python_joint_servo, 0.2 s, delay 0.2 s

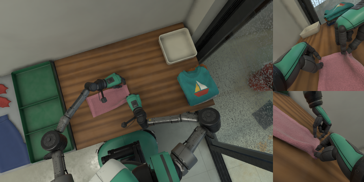R joints 92 66 -119 137 -3 -65 100, 451 -162 25, 34 3 -94, 94 7 34, 0, tips 16 38 125, 17 54 126, 6 45 63, -11 43 56, -22 42 51. L joints 81 11 -89 61 123 -40 -48, 546 -146 25, -14 -34 -93, -26 92 -30, 4, tips 15 -33 124, 16 -60 125, 6 -44 75, -10 -40 66, -21 -39 60. Torso joints 203. Base. Camera 301 -155 1164, 16 -5 -99, -32 -95 0
right.servo_j([1.614, 1.153, -2.083, 2.395, -0.048, -1.136, 1.744])
right.gripper.move(0.000)
right.move_thumb(0.016, 0.038, 0.125)
right.move_index(0.017, 0.054, 0.126)
right.move_middle(0.006, 0.045, 0.063)
right.move_ring(-0.011, 0.043, 0.056)
right.move_little(-0.022, 0.042, 0.051)
left.servo_j([1.413, 0.199, -1.548, 1.064, 2.154, -0.699, -0.840])
left.gripper.move(0.004)
left.move_thumb(0.015, -0.033, 0.124)
left.move_index(0.016, -0.060, 0.125)
left.move_middle(0.006, -0.044, 0.075)
left.move_ring(-0.010, -0.040, 0.066)
left.move_little(-0.021, -0.039, 0.060)
torso.move(0.203)
base.move(0.000, 0.000, 0.000)

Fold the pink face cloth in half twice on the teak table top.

right.servo_j([1.613, 1.153, -2.083, 2.393, -0.049, -1.135, 1.745])
right.move_thumb(0.016, 0.052, 0.120)
right.move_index(0.019, 0.037, 0.120)
right.move_ring(-0.011, 0.044, 0.055)
right.move_little(-0.021, 0.041, 0.052)
left.servo_j([1.410, 0.198, -1.542, 1.052, 2.156, -0.708, -0.852])
left.gripper.move(0.005)
left.move_thumb(0.013, -0.032, 0.125)
left.move_index(0.015, -0.060, 0.125)
left.move_middle(0.006, -0.044, 0.074)
